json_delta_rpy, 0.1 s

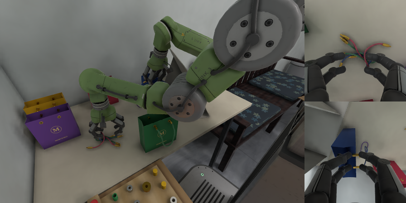R 464 40 161, 31 -2 -95, 6 100 0, 16, tips 18 -16 146, 18 16 147, -18 18 146, -18 -17 146. L 428 333 31, 0 0 -100, 47 88 0, 43, tips 18 30 130, 18 -30 131, -18 -30 130, -18 30 130. Base. Camera -17 477 509, 60 -54 -59, -67 -74 -2

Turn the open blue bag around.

{"right": {"position": {"x": 0.0, "y": 0.2, "z": -5.3}, "grip": 0.06, "thumb": {"thumb_x": 0.0, "thumb_y": 1.6, "thumb_z": 0.0}, "index": {"index_x": 0.0, "index_y": -1.4, "index_z": 0.0}, "middle": {"middle_x": 0.0, "middle_y": -1.1, "middle_z": 0.0}, "ring": {"ring_x": 0.0, "ring_y": 1.4, "ring_z": 0.0}}, "left": {"position": {"x": 2.9, "y": 12.1, "z": 2.1}, "rotation": {"roll": 0.1, "pitch": 0.0, "yaw": 8.8}}}
